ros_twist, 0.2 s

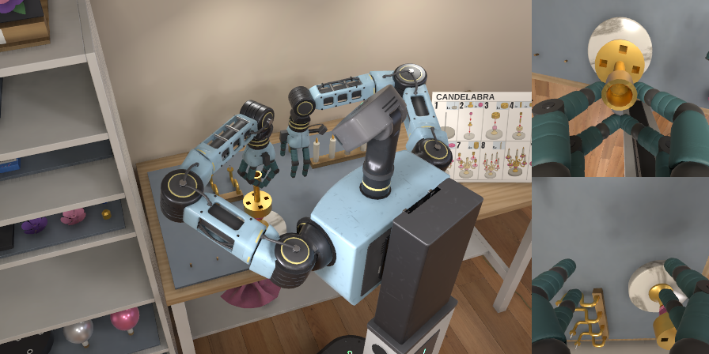R 462 -140 178, 4 9 -100, -91 42 0, 88, tips 19 -52 131, 19 52 132, -19 51 131, -19 -52 132. L 407 40 251, 0 0 -100, -18 -98 0, 22, tips 19 18 130, 19 -20 131, -19 -5 126, -19 5 126. Base. Camera -455 731 1285, 57 -47 -68, -65 -76 -3

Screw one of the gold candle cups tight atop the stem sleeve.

right_twist: {linear: {x: 0.000, y: 0.000, z: 0.000}, angular: {x: 0.00, y: 0.00, z: 0.00}}
right_gripper: {position: 0.089}
right_thumb: {thumb_x: 0.000, thumb_y: 0.000, thumb_z: 0.000}
right_index: {index_x: 0.000, index_y: 0.000, index_z: 0.000}
right_middle: {middle_x: 0.000, middle_y: 0.000, middle_z: 0.000}
right_ring: {ring_x: 0.000, ring_y: 0.000, ring_z: 0.000}
left_twist: {linear: {x: 0.001, y: 0.010, z: 0.004}, angular: {x: 0.01, y: -0.04, z: -0.31}}
left_gripper: {position: 0.008}
left_thumb: {thumb_x: 0.000, thumb_y: 0.000, thumb_z: 0.000}
left_index: {index_x: 0.000, index_y: 0.000, index_z: 0.000}
left_middle: {middle_x: 0.000, middle_y: 0.000, middle_z: 0.000}
left_ring: {ring_x: 0.000, ring_y: 0.000, ring_z: 0.000}
cmd_vel: {linear: {x: 0.000, y: 0.000}, angular: {z: 0.00}}
